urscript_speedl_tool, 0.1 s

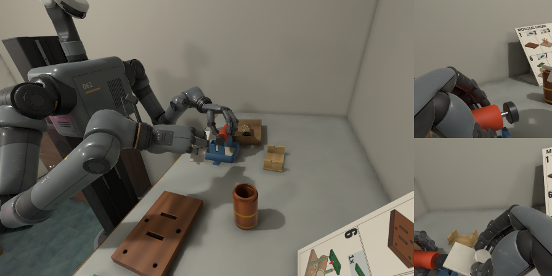R -56 250 447, 39 64 66, 90 -12 -42, 16, tips 17 30 123, 25 62 124, 6 64 124, -14 43 57. L 24 303 582, 13 76 -64, -84 43 33, 29, tips 16 -25 123, 26 -70 125, 6 -71 124, -14 -67 121. Base. Camera 1204, -5 48 88, 99 11 0

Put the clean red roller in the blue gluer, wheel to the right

speedl(in_tool([0.000, 0.000, 0.000, 0.00, 0.00, 0.00]), a=5) # right
rq_move(251) # right
set_thumb([0.000, 0.000, 0.000]) # right
set_index([0.000, 0.000, 0.000]) # right
set_middle([0.000, 0.000, 0.000]) # right
set_ring([0.000, 0.000, 0.000]) # right
speedl(in_tool([0.008, 0.051, -0.026, -0.03, 0.00, 0.03]), a=5) # left
rq_move(217) # left
set_thumb([0.000, 0.000, 0.000]) # left
set_index([0.000, 0.000, 0.000]) # left
set_middle([0.000, 0.000, 0.000]) # left
set_ring([0.000, 0.000, 0.000]) # left
set_base([0.000, 0.000, 0.00])
